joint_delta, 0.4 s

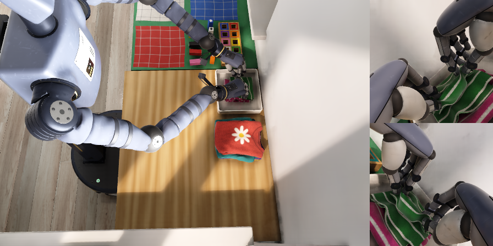R joints 43 0 -63 52 -7 -25 49, 672 80 820, 39 13 -91, 80 44 40, 0, tips 19 46 121, 25 59 126, 4 56 125, -13 50 122, -27 52 109. L joints 49 34 -80 62 -12 -2 83, 678 160 815, 35 -26 -90, -82 38 -43, 0, tips 15 -38 125, 22 -51 126, 3 -48 125, -13 -46 122, -28 -49 109. Torso joints 774. Base. Camera 403 -534 1985, 2 37 -93, 100 -3 1

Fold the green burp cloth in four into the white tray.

R500500500500500501500500t500522488i495480492m500492497r500500500l500500500 L497499503499498501498500t503464482i497520491m502509495r500500500l500500500 B500500500
